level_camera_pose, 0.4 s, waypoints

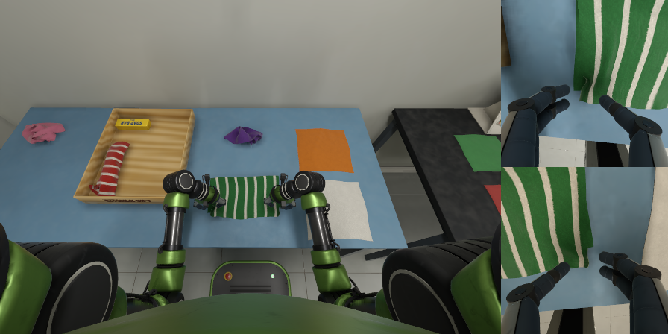R 116 815 287, 2 100 3, 100 -2 -1, 42, tips 0 -30 145, 12 29 147, -12 29 147. L -160 816 286, -4 100 3, 100 4 -1, 42, tips 0 30 146, 12 -29 147, -12 -29 147. Base. Head 0 60. Camera 880, 0 87 50, 100 0 0
R529704322502600503600498499042t500500500i500500500m500500500 L460704321496600503600504499042t500500500i500500500m500500500 B500500500 E500500

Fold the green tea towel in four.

R526707317502600500600498498043t500499500 L462707316495600500600505498043t500499500m500499500
